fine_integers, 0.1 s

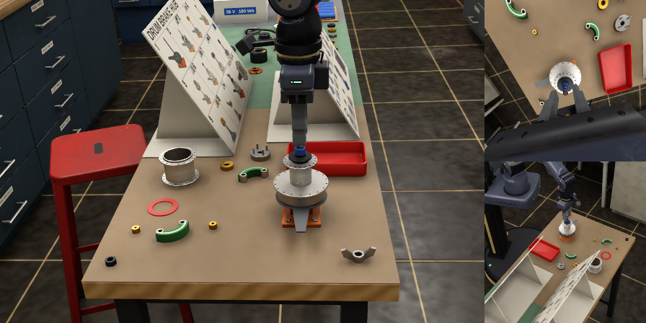R 436 -267 154, 0 0 -100, -35 -94 0, 30. Camera 681 545 573, -16 -86 -48, -97 22 -7
43585,-26723,15406,30870,-5591,62,2996

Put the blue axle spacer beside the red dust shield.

43658,-26698,13408,30886,-5541,82,2996
